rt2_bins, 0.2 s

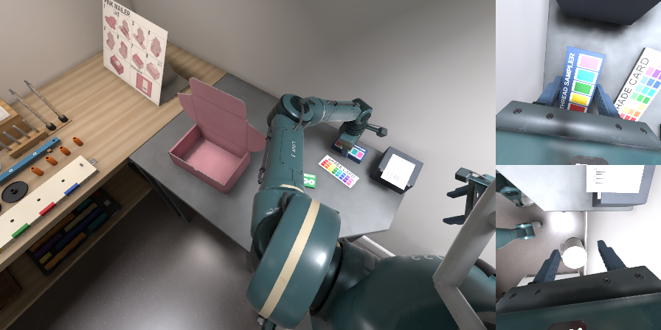R 438 -143 961, 13 10 -99, 99 8 13, 70. L 597 151 843, 13 -20 -97, -97 17 -16, 60. Base. Camera -36 239 1594, 44 24 -87, 49 -87 0

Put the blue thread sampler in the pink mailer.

0 131 145 126 131 129 123 85 128 128 137 128 128 128 122 128 128 128
